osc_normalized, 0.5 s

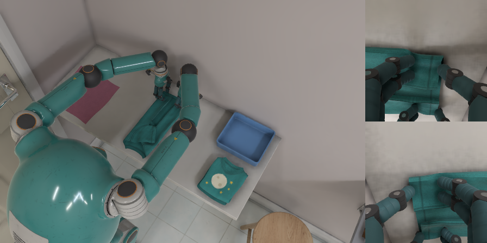R 647 -63 821, -4 8 -100, -100 -3 4, 30, tips 0 -24 145, 12 23 147, -12 23 147. L 638 42 822, -4 -10 -99, 100 3 -4, 30, tips 0 24 145, 12 -23 147, -12 -23 146. Base. Camera -169 -593 2280, 43 28 -86, 56 -83 1

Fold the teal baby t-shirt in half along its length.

[-0.005, 0.003, -0.026, 0.005, 0.005, -0.001, 0.53, 0.000, 0.008, -0.001, 0.000, -0.009, -0.001, 0.000, -0.017, 0.000, -0.004, -0.009, -0.029, -0.002, 0.003, 0.001, 0.53, 0.000, -0.008, -0.005, 0.000, 0.009, -0.002, 0.000, 0.009, -0.001, 0.000, 0.000, 0.000]
